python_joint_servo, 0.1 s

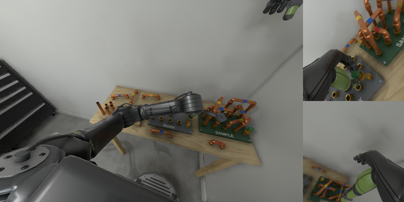R joints 129 26 -82 60 -94 99 -144, 551 -183 522, 0 0 -100, 100 -4 0, 96, tips 15 -12 123, 21 106 124, 4 106 125, -13 107 122, -28 104 102. L joints 54 4 -63 103 22 -99 57, 459 -76 97, 0 -1 -100, -97 23 0, 17, tips 14 -28 124, 24 -59 125, 6 -62 125, -10 -43 56, -22 -42 51. Torso joints 457. Base. Camera 99 23 559, 64 22 -74, 32 -95 0
right.servo_j([2.247, 0.450, -1.431, 1.052, -1.643, 1.733, -2.516])
right.gripper.move(0.096)
right.move_thumb(0.015, -0.012, 0.123)
right.move_index(0.021, 0.106, 0.124)
right.move_middle(0.004, 0.106, 0.125)
right.move_ring(-0.013, 0.107, 0.122)
right.move_little(-0.028, 0.104, 0.102)
left.servo_j([0.947, 0.078, -1.099, 1.802, 0.383, -1.729, 1.003])
left.gripper.move(0.017)
left.move_thumb(0.014, -0.028, 0.124)
left.move_index(0.024, -0.059, 0.125)
left.move_middle(0.006, -0.062, 0.125)
left.move_ring(-0.010, -0.043, 0.056)
left.move_little(-0.022, -0.042, 0.051)
torso.move(0.457)
base.move(0.000, 0.000, 0.000)

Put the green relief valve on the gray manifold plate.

right.servo_j([2.246, 0.448, -1.431, 1.052, -1.643, 1.732, -2.514])
left.servo_j([0.936, 0.049, -1.136, 1.762, 0.345, -1.712, 1.058])
left.gripper.move(0.002)
left.move_thumb(0.015, -0.044, 0.119)
left.move_index(0.023, -0.052, 0.122)
left.move_middle(0.006, -0.054, 0.121)
left.move_ring(-0.010, -0.042, 0.056)
left.move_little(-0.021, -0.041, 0.052)
